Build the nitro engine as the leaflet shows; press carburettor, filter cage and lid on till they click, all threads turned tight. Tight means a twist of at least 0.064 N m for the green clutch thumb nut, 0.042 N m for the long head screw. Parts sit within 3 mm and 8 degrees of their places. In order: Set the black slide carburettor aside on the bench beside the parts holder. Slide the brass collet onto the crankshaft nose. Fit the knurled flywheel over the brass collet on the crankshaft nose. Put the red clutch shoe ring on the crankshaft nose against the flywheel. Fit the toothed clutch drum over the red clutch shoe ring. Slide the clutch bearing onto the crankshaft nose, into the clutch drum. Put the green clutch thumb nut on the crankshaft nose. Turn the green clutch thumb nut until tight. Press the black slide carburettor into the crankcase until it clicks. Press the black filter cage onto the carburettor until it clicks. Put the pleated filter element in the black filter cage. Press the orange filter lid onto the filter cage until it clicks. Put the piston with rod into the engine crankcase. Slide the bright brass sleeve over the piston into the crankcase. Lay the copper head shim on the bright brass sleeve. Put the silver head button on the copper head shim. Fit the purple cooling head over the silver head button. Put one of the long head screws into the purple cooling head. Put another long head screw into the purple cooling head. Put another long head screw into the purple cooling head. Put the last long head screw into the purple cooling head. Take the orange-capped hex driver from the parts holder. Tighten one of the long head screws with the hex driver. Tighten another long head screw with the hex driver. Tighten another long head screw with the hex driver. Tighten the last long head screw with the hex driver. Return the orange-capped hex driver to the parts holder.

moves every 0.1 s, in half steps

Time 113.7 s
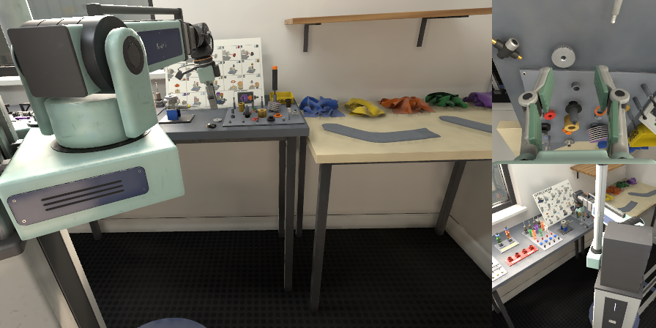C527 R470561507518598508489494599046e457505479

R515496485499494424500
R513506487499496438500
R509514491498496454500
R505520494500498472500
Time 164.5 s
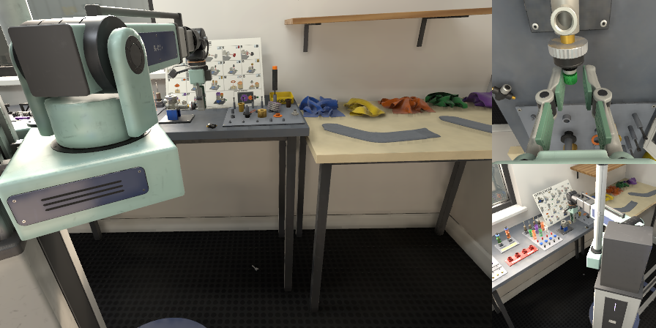C527 R457564516500600500503500600020e453508491

R500478482
R500504480
R501528484
R499544492
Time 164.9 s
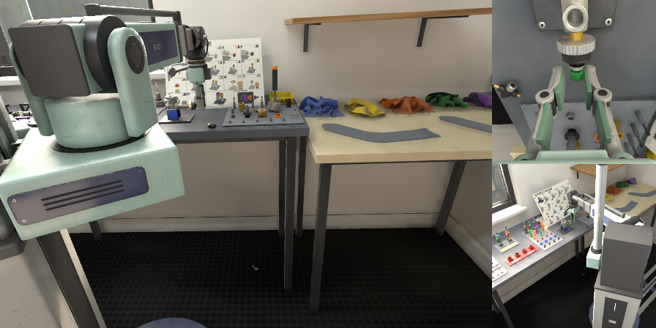C527 R457564514500600500503500600020e453507489

R500550496
R501540506
R500522518
R500494520
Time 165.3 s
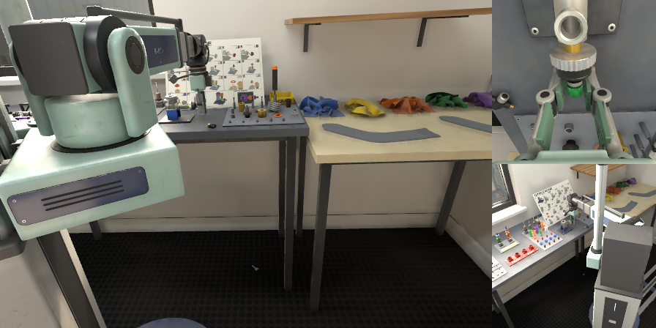C527 R457570515500600500503500600019e453512490

R499472516
R501456508
R500452504
R500466500
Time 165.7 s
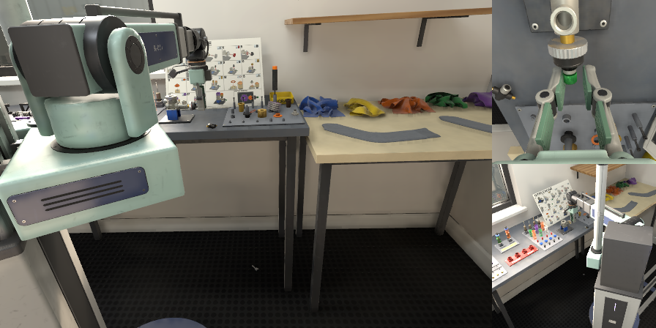C527 R457564516500600500503500600020e453508491

R499490494500500500503
R499516494
R499532494
R502530496
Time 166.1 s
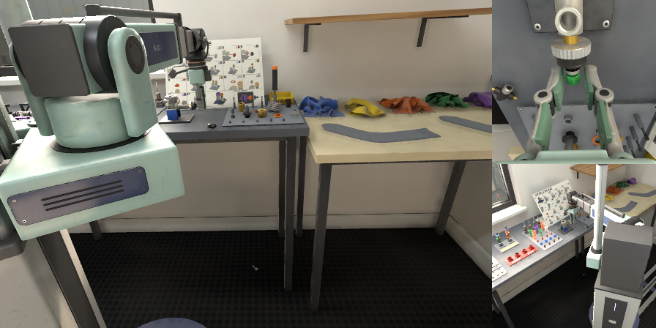C527 R457566515500600500503500600023e453508491

hold
hold
R500502500
hold
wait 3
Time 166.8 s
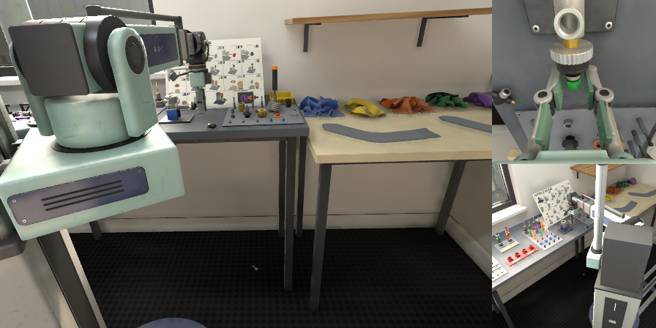C527 R457567515500600500503500600023e453510490

R500500500512500499500
R500500502526500500500
R500500504548500498500
R500498504562500499500
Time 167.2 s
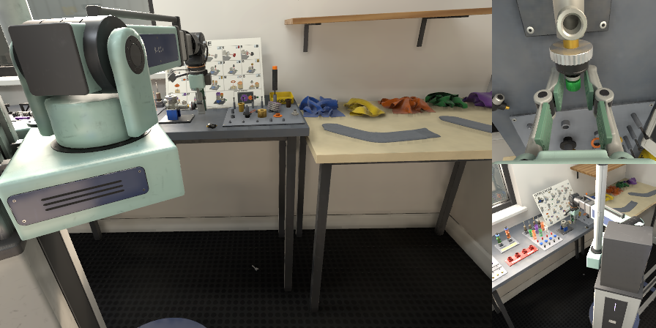C527 R457567516501599514503486599023e453510485

R500498504564500498500
R500496504554500499477
R500496504536500499500
hold
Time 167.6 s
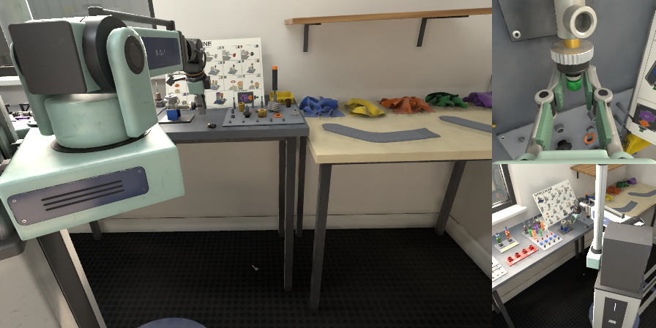C527 R457567516501592540503460591013e452513469

hold
R500500500
hold
hold
R500500498488500501500
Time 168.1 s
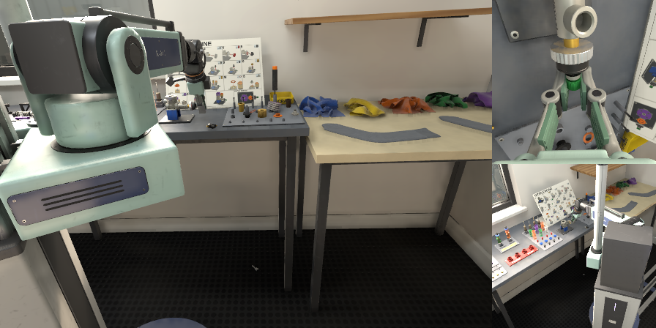C527 R457567516501591542503458591011e452514467

R500502498474500500500
R500502496454500502500
R499502494440500501500
R499502494438500501500
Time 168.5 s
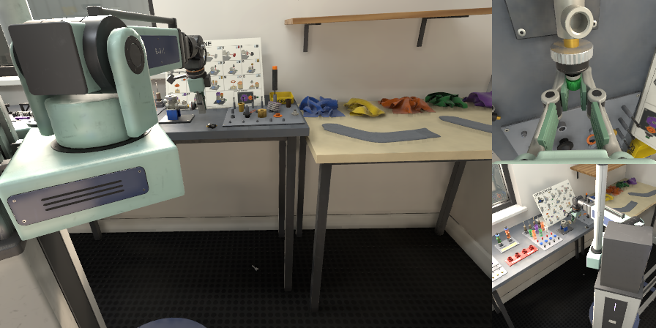C527 R457567516501597525503475597011e453511477

R499500494446500501500
R500500496464500501500
hold
hold
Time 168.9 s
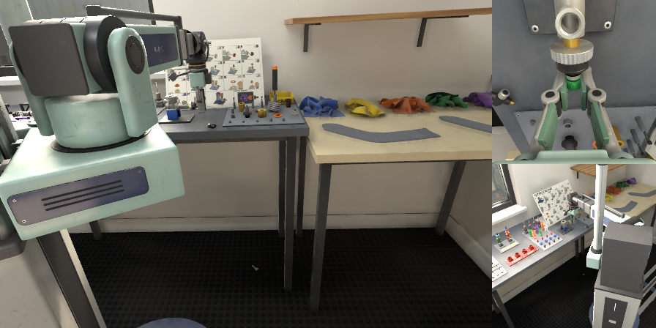C527 R457567515500600501503499600011e453510490

hold
hold
hold
R500500498490500499500
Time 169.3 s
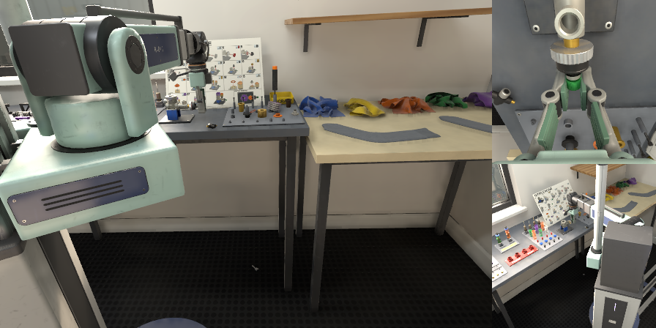C527 R457567515500600500503500600011e453510490

R500500498478500500500
R500500496458500502500
R499500494446500501500
R499500494444502501500
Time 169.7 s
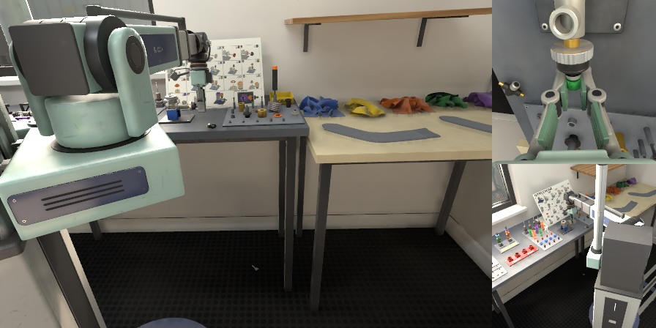C527 R457567514499598479503521598011e454511499

R500500496454502500500
R500500496470502501500
R500500498
hold
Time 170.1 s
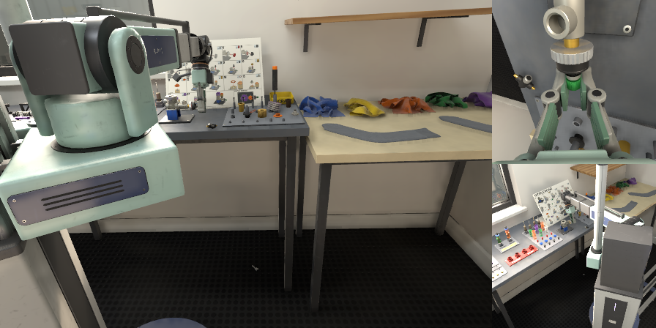C527 R457567514499593463503537593011e454513510

R500500500498500500500
hold
hold
R500500500500500500514
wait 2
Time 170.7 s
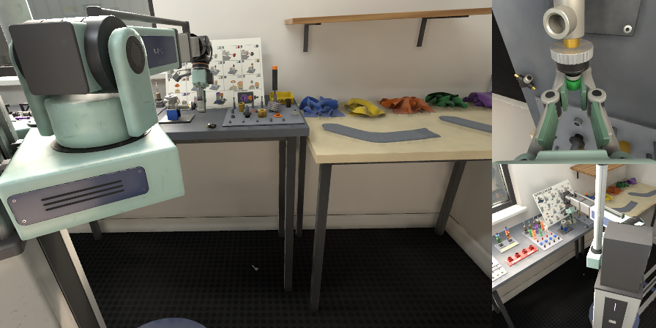C527 R457567514499593463503537593011e454513510

hold
hold
hold
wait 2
R500500500510500499500
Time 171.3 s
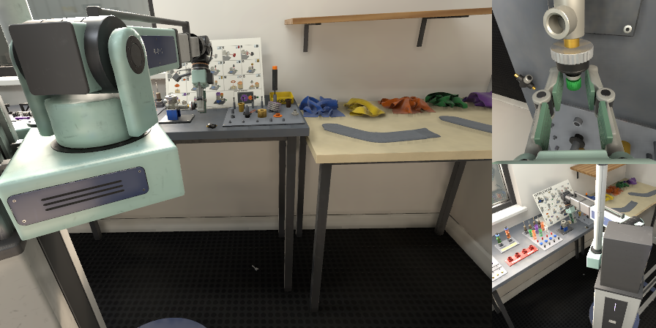C527 R457567514499593463503537593025e454513510

R500502502522500498497
R500502502540500499497
R500502504554500499497
R500500504556500499500
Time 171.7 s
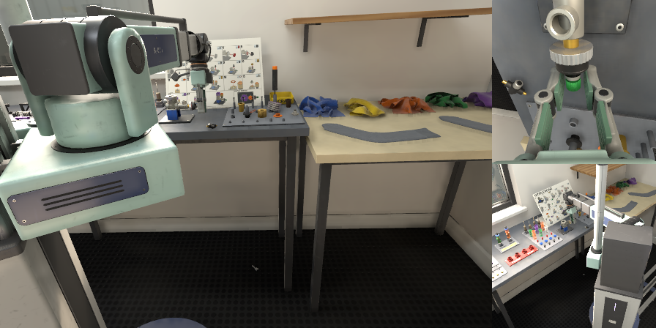C527 R457567514500598482503518598022e454511502

R498498504548500500500
R500498504532500499500
hold
hold
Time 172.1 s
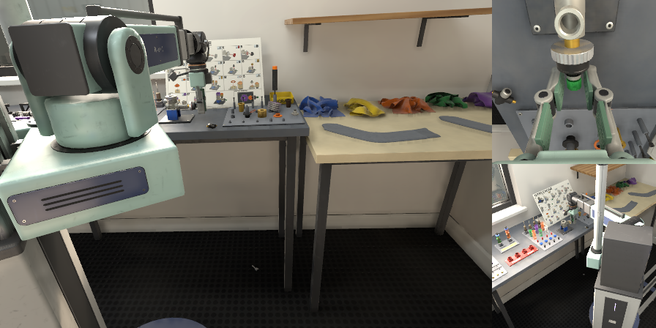C527 R457567515500600499503501600022e453510491

hold
hold
hold
R500486500500500500497
R500474498
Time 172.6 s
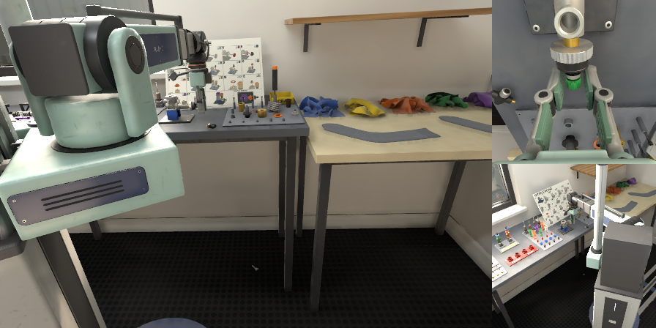C527 R457566515500600500503500600022e454510490

R499466492
R499472486
R499496488
R499520492
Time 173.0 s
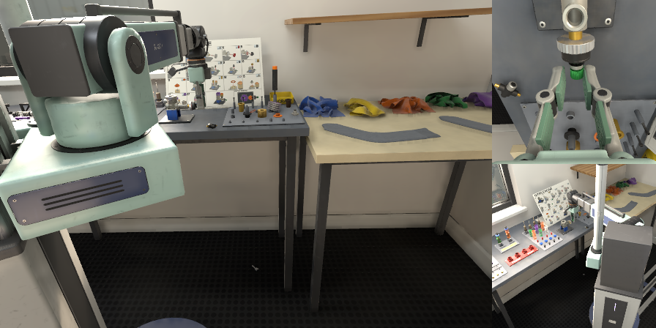C527 R457563514500600500503500600020e453506489

R499540492
R499548494
R501540506
R502522518
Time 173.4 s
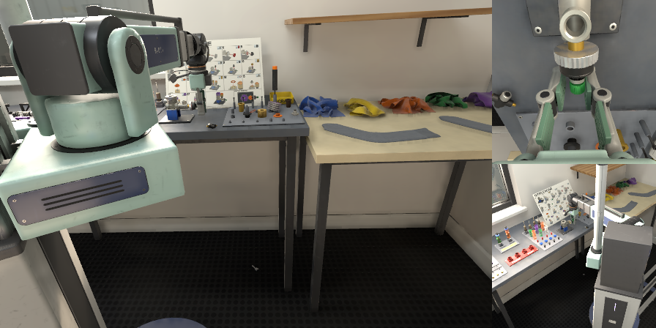C527 R457569514500600500503500600019e453511489

R502496520
R499472516
R499456508
R499450506
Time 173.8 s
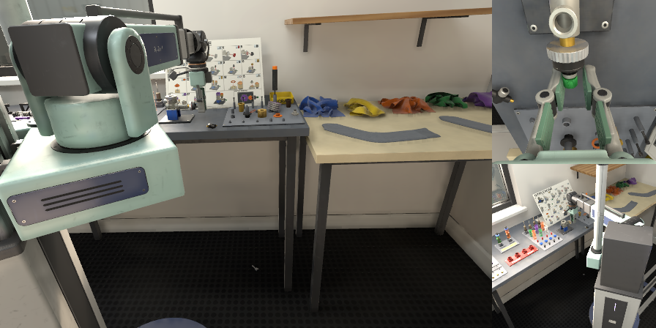C527 R457566516500600500503500600020e453509491

R500468500
R499492494502500500503
R499516494
R499532494
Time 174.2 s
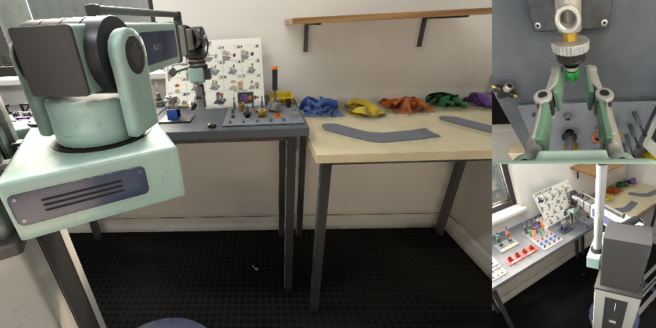C527 R457564515500600500503500600023e453507490

R500530496
hold
hold
hold
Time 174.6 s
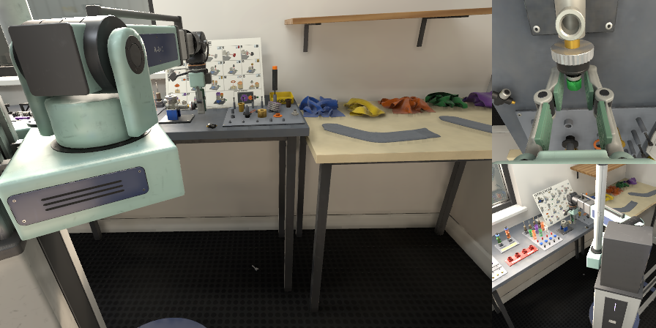C527 R457567515500600500503500600023e453510490

hold
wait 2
R500500502510500499500
R500500504524500500500
R500500504546500498500
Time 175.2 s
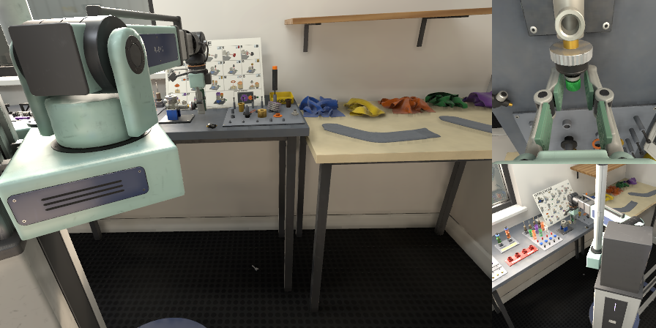C527 R457567515500600507503493600023e453510488

R500498504562500499500
R500498504564500498500
R500496504554500497477
R500496504536500499500
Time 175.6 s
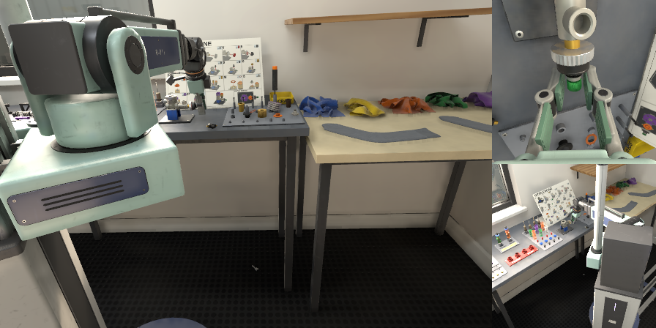C527 R457567516501593537503463593014e452513472

hold
R500498500
R500498500502500500500
R500498498490500501500
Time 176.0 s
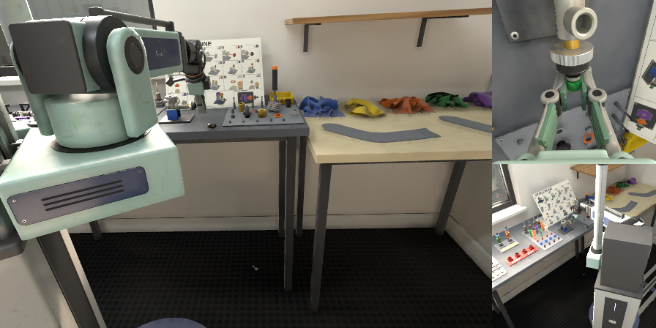C527 R457567516501591542503458591011e452514468

R500500496476500500500
R500500496454500502500
R501500494438500501500
R501500494438500501500
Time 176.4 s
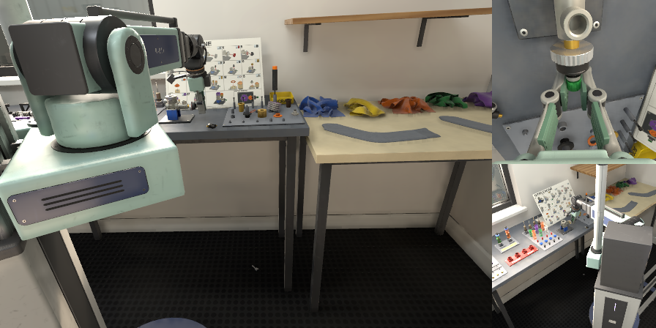C527 R457567516501598520503480598011e453511477

R501500494446500501500
R500498496466500501500
hold
hold
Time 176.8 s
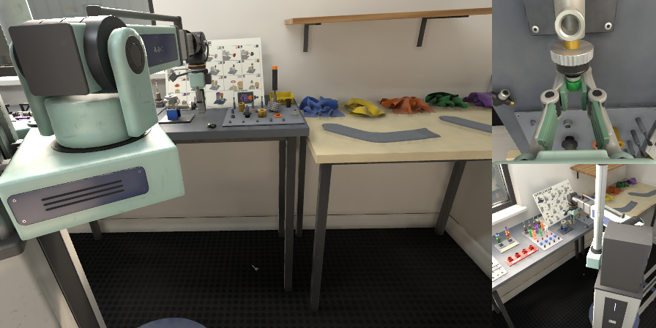C527 R457567515500600501503499600011e453510490

hold
hold
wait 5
R500496498488500501500
R500498498476500500500
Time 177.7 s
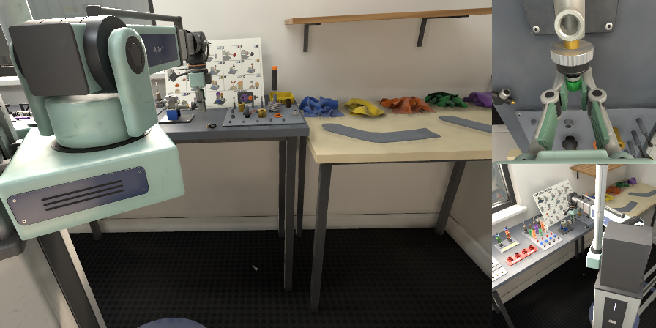C527 R457567515500600498503502600011e453510490

R500496496458500502500
R499496494446500501500
R499496494446500501500
R500496496454500502500
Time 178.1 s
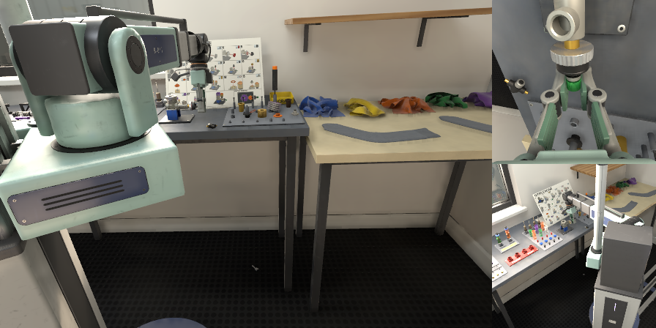C527 R457567514500596472503528596011e454511503

R500496498470500501500
hold
hold
hold
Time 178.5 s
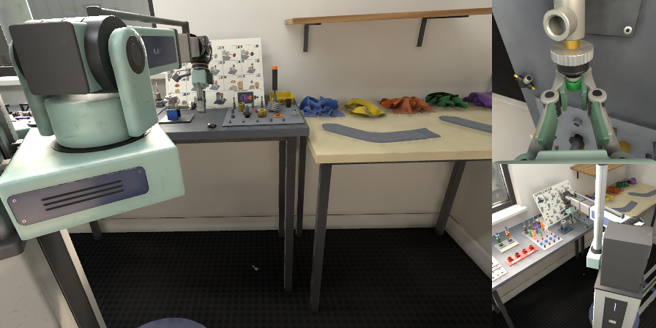C527 R457567514499593463503537593011e454513510

hold
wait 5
R500496502500500500513
hold
hold
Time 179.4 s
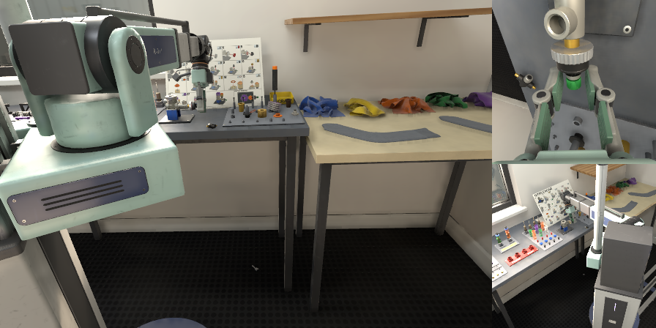C527 R457567514499593463503537593024e454513510

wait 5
R500502498
hold
hold
R500502500
hold
hold
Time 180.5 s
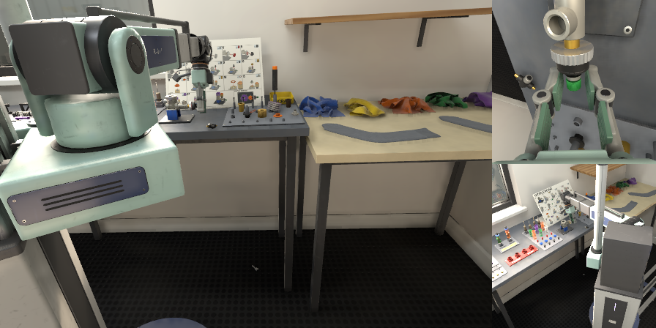C527 R457567514499593463503537593024e454513510

R500500500510500499500
R500500502522500500500
R500500502540500499500
R500502504554500499500
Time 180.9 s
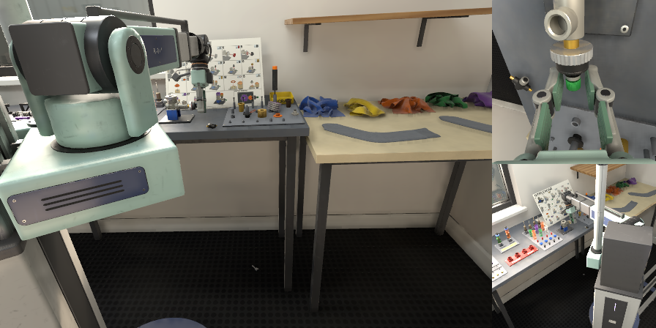C527 R457567514499595468503532595025e454512506

R500500504556500499500
R500498504548500500500
R500498504532500499500
hold
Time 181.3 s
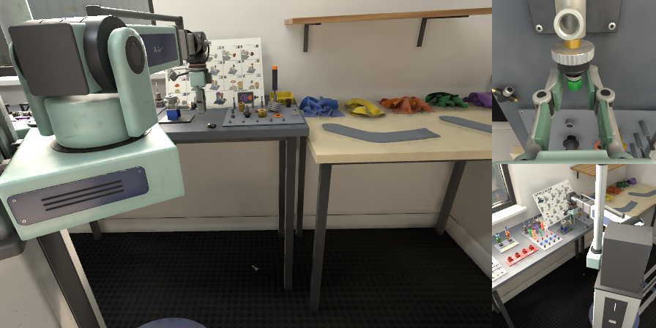C527 R457567515500600497503503600024e453510492

hold
hold
hold
hold
R500486500500500500494
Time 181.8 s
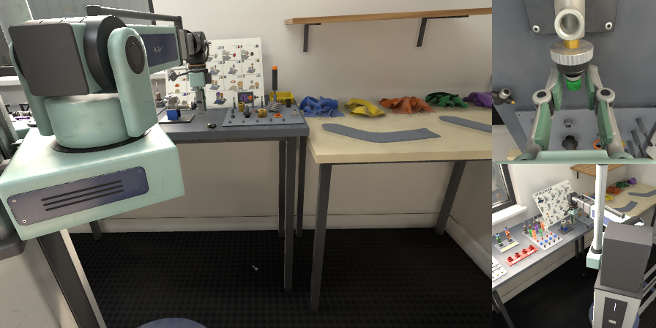C527 R457567515500600500503500600024e453510490

R500474498
R499466492
R499472486
R499494488
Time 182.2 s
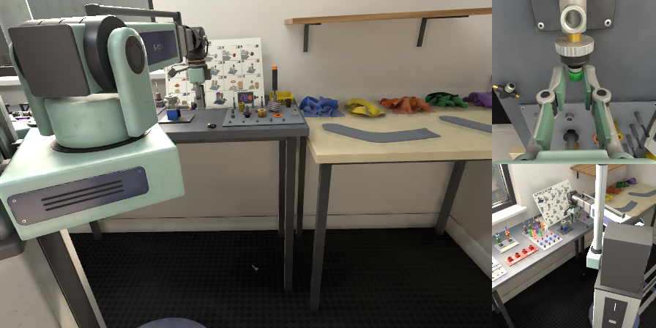C527 R457563514500600500503500600019e453507489

R499520492
R499540492
R499550494
R501540506
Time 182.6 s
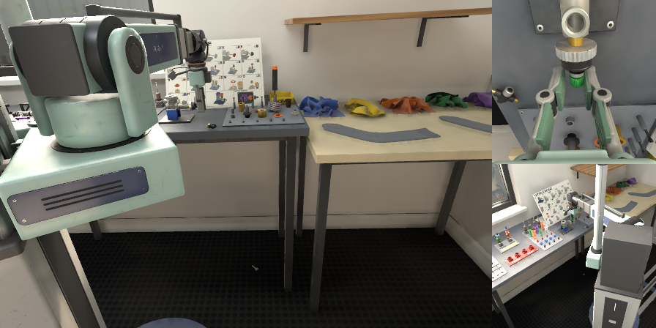C527 R457567514500600501503499600019e453510489

R502522518
R502494520
R501472516
R501456508
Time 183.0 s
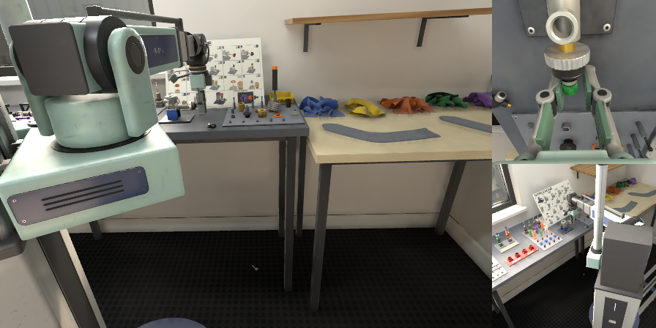C527 R457568516500600500503500600019e453511491

R501452506
R500468500
R499490494502502500503
R499516494
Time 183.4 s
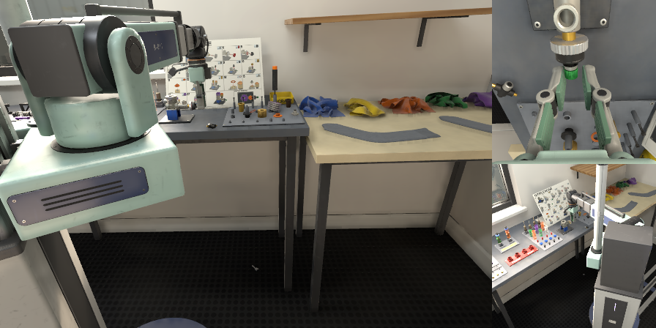C527 R457563516500600500503500600019e453506491

R499532494500500500500
R500530496
hold
R500508500500500500500
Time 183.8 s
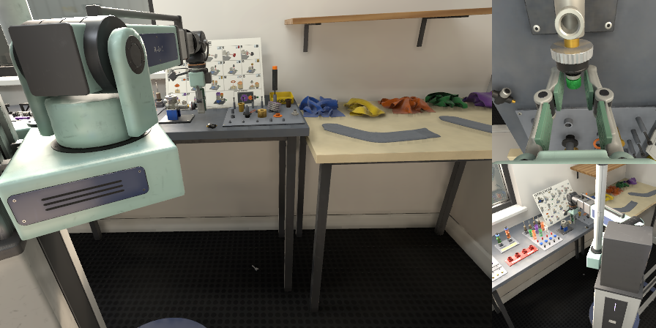C527 R457567515500600500503500600023e453510490

hold
hold
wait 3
R500500502514500499500
R500500502530500499500
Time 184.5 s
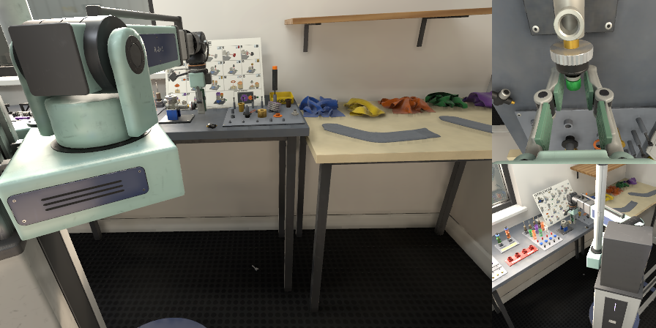C527 R457567515500600501503499600023e453510490

R500500504552500500500
R500498504568500498500
R501496506570500498500
R500496504560500499477
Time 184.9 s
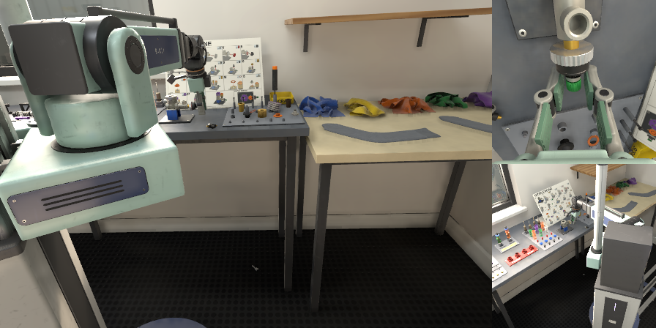C527 R457568516501595530503470595022e452512474

R500496504542500498500
hold
hold
hold
